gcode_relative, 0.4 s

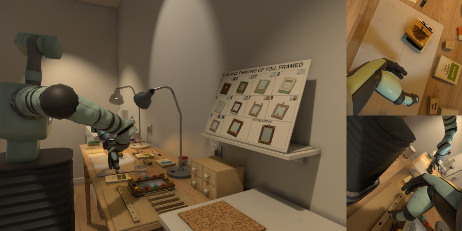R 338 -262 146, -1 0 -100, -17 99 0, 50, tips 13 8 104, 18 71 106, 4 70 105. L 447 241 112, 90 -15 -42, 33 -41 85, 50, tips 13 -8 105, 18 -70 105, 3 -71 105. Base. Camera 198 -1168 445, 41 91 -9, 91 -41 -1

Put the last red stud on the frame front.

M2
